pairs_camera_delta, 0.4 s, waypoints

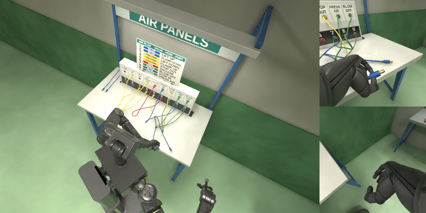R 269 508 1105, -40 0 91, 86 35 38, 14, tips 14 21 91, 14 58 91, 6 37 63, -8 34 56, -17 33 50. L -18 351 1424, 38 76 52, -58 64 -51, 2, tips 13 -28 90, 15 -49 92, 6 -38 53, -8 -35 48, -18 -35 42. Base. Camera 2212, 10 -58 -81

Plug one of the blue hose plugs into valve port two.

R: position x=-1 y=+0 z=+0 grip=+1 thumb thumb_x=+0 thumb_y=-1 thumb_z=+0 index index_x=+0 index_y=+1 index_z=+0 middle middle_x=+0 middle_y=+0 middle_z=+0 ring ring_x=+0 ring_y=+0 ring_z=+0 little little_x=+0 little_y=+0 little_z=-1 | L: position x=-61 y=-14 z=+4 rotation rx=+0.4 ry=-3.4 rz=-4.2 grip=-2 thumb thumb_x=+4 thumb_y=-20 thumb_z=-12 index index_x=+5 index_y=+20 index_z=-15 middle middle_x=+0 middle_y=+0 middle_z=+1 ring ring_x=+0 ring_y=+0 ring_z=+0 little little_x=+0 little_y=+0 little_z=+0 | base forward=+0 left=+0 turn_left=+0.0
